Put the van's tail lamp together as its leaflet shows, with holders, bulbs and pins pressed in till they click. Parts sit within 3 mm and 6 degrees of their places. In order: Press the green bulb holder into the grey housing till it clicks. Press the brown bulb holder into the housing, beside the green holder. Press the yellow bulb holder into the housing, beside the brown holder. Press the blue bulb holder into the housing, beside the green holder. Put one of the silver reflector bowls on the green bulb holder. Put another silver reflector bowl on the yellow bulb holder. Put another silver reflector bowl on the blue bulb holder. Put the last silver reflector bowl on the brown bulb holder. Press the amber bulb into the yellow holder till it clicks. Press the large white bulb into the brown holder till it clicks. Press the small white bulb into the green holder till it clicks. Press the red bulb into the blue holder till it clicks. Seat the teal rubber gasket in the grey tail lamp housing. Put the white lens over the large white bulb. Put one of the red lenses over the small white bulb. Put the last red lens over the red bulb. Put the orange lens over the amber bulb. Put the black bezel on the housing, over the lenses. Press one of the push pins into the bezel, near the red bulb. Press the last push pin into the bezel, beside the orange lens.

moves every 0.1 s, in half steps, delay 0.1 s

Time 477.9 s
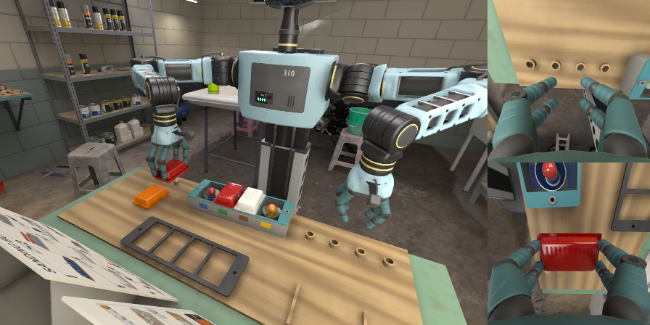C528 R452584401499600500460500408078t519454631i519548632m481548631r481453631e415526468 L571586355505599511408500538034t519525631i519475631m481475631r481525631e635516384

R624502481499496498500t500506500i500491500m500492500r500506500
R612504484t500508500i500488500m500488500r500510500
R587510487t500509500i500487500m500487500r500511500
R555518494t500508500i500489500m500489500r500510500
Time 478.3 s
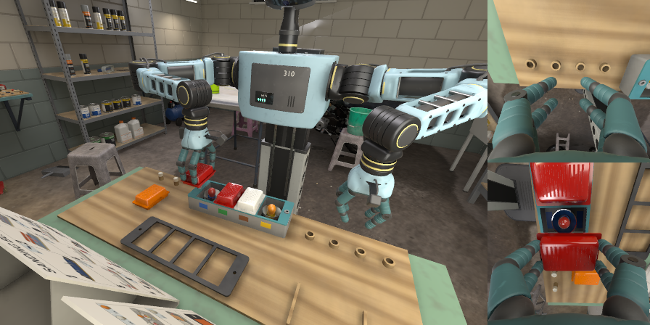C528 R471584398499600500462500408078t519454631i519548632m481547632r481453632e420527453 L571586355505599511408500538034t519525631i519475631m481475631r481525631e635516384

R528520498t500507500i500490500m500490500r500509500
Rt500506500i500491500m500491500r500507500
Rt500505500i500492500m500492500r500506500
Ri500493500m500493500r500505500
